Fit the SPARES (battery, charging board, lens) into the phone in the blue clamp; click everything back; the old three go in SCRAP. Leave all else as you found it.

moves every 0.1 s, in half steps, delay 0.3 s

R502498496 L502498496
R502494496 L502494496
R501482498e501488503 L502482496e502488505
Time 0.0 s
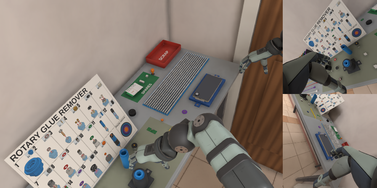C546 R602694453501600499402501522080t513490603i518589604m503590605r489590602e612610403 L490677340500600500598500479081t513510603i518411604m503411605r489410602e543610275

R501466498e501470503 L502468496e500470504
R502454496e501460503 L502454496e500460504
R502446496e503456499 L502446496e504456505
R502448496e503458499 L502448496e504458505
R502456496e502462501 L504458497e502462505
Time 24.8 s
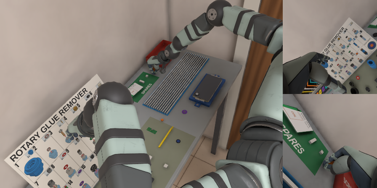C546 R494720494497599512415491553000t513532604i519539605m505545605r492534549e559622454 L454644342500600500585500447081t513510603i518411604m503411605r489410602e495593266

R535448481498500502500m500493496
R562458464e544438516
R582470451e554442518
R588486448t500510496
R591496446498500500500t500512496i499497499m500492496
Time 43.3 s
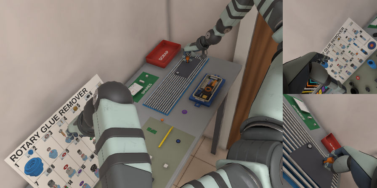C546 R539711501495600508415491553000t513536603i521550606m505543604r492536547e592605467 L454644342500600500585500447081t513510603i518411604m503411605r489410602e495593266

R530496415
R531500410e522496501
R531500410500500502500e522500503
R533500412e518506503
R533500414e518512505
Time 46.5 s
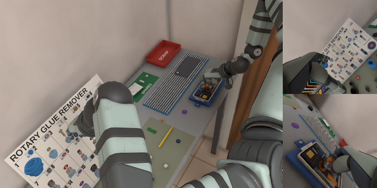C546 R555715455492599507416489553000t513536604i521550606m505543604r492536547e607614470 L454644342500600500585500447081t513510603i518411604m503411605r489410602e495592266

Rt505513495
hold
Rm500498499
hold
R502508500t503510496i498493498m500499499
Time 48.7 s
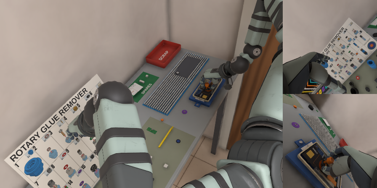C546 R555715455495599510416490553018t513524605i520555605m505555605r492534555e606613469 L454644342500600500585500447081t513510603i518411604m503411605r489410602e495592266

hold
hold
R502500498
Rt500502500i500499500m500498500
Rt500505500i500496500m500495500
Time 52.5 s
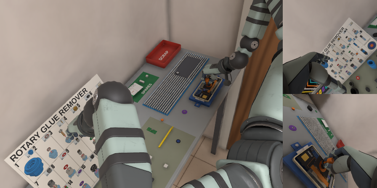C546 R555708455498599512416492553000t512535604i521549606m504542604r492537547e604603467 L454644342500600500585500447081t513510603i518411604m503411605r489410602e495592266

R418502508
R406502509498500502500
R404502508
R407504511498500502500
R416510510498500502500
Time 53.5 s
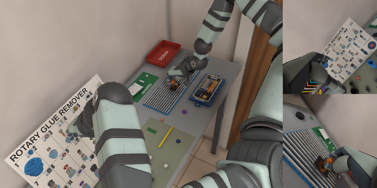C546 R516712460496599509416492553000t512535604i521548606m504542604r492537547e568602456 L454644342500600500585500447081t513510603i518411604m503411605r489410602e495593266

R502514500
R502510500
R502510500
R502508500
R504508501t503508497i498493497
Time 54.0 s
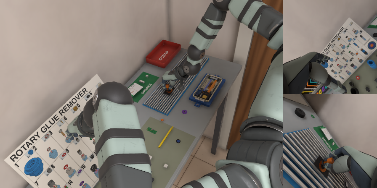C546 R511718461496600508416492553000t512535604i521548606m504542604r492537547e564609455 L454644342500600500585500447081t513510603i518411604m503411605r489410602e495593266

Rt503510497i498492497m500497499
Rt504511496
hold
Rm500497498
hold
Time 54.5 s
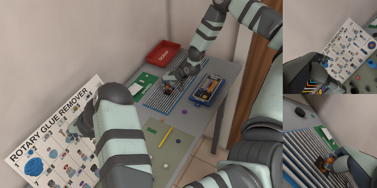C546 R511719461495599509416491553000t512535604i520548605m504541604r492537547e563610455 L454644342500600500585500447081t513510603i518411604m503411605r489410602e495592266

R504506501502500500500
R506508499508500511500
R511510495515500524500
R513510496520500529500
R513512496520500531500
R513512496520500531500i497490496
R513512496518500527500
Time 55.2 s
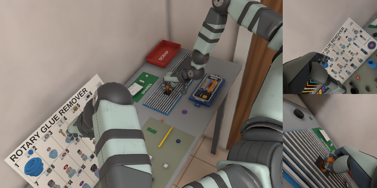C546 R511719460483597516418477552000t512535604i521549605m505542603r492537547e563612456 L454644342500600500585500447081t513510603i518411604m503411605r489410602e495592266

R508510497512500518500e460538468
R506506499
R506500501
R504494501498500498500
R502486502492500487500
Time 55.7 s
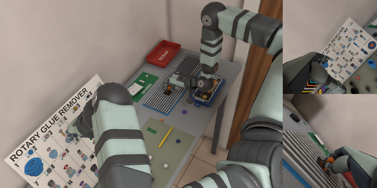C546 R512719460462588530426452547000t512536603i520550605m505542603r492537547e553621448 L453644342500600500585500447081t513510603i518411604m503411605r489410602e495592266

R497478504485500476500t502505498i499492497m500499499
R495474505482498471500t502506498i499491497
R495476505480498471500
R495480503480500469500t502508497
R495486503482500469500t502507498i498493498m500499500
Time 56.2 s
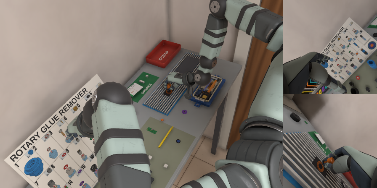C546 R512716460473594523421465550000t513535604i520549605m505541603r492537547e561616455 L454644342500600500585500447081t513510603i518411604m503411605r489410602e495592266

R497490504489500480500
Rt502506498
hold
R504500501500500500500
hold
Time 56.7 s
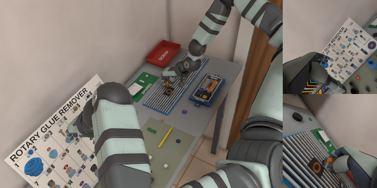C546 R511713461495600508416491553000t513534604i520548606m505542604r492537547e569607459 L453644342500600500585500447081t513510603i518411604m503411605r489410602e495592266

hold
R508488497
R517476492
R538476485
R560484478
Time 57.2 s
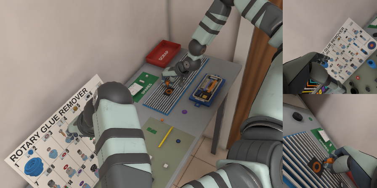C546 R511713461495600508416492553000t513534604i520548605m505541604r492537547e569606458 L454644342500600500585500447081t513510603i518411604m503411605r489410602e495592266

R577492473e546494519
R589498468
R594500467
R592500467
R579500473
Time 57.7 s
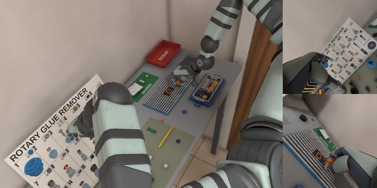C546 R526708455495600509416491553000t513534604i520548605m505541604r492537547e577602461 L454644342500600500585500447081t513510603i518411604m503411605r489410602e495592266

R566502477500502500500e572530522
R547506483e564536519
R534508489e547534511
R519508495e527520508
R508506499e510514501
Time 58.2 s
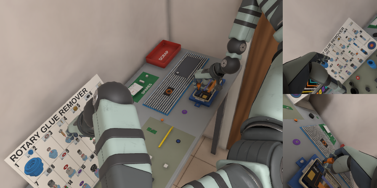C546 R546708447495600508416491554000t513534604i520548605m505541604r492537547e595605467 L454644342500600500585500447081t513510603i518411604m503411605r489410602e495592266

R504504499e502508500
R502502498e500504500
Rt501506498i499494498m500498499e498500500
hold
hold
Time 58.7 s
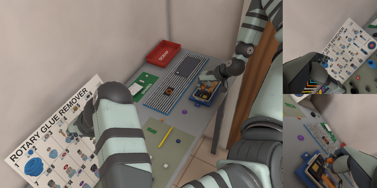C546 R549710447495600508416491553000t513534604i520548605m505541604r492537547e602611469 L454644342500600500585500447081t513510603i518411604m503411605r489410602e495592266

R502510500
R502520500
R504522501
R502516500
R502512500
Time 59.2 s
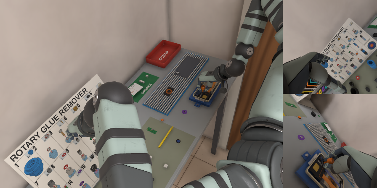C546 R549712447495600508416491553000t513534604i520548605m505541603r492537547e602612469 L454644342500600500585500447081t513510603i518411604m503411605r489410602e495593266

R502512498
R502510498
R502508498
Rt501508497
Rt502509497i499493497
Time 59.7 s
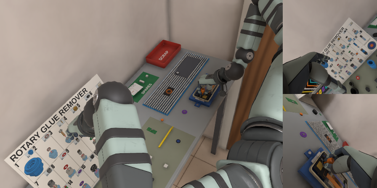C546 R549716447494600508416491553000t512534604i520548605m505541603r492537547e601617470 L454644342500600500585500447081t513510603i518411604m503411605r489410602e495593266

Rt502510496
hold
Rm500498499
Rt502510497
R502502500
R502476498500498500500
R502450498
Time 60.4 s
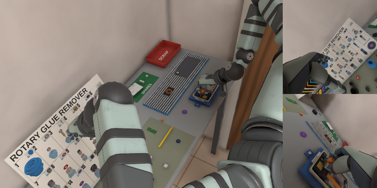C546 R549716447494599508416491554000t512534604i520548605m505541603r492537547e601618470 L454644342500600500585500447081t513510603i518411604m503411605r489410602e495593267

R503452496t501508497
R505478497t501506498i499494498m500499499
hold
hold
hold
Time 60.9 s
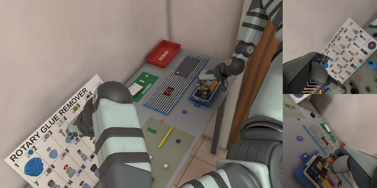C546 R549709447494599508416491553000t512535604i520548605m505541604r492537547e603610469 L454644342500600500585500447081t513510603i518411604m503411605r489410602e495593266

hold
R486498498
R468500495
R446500494
R428502496498500502500
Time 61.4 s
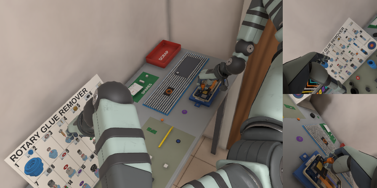C546 R549708447494600508416491553000t512534604i521548605m505542603r492537547e603609469 L454644342500600500585500447081t513510603i518411604m503411605r489410602e495593266

R410502495
R400502494
R396500493
R398502495
R409510497
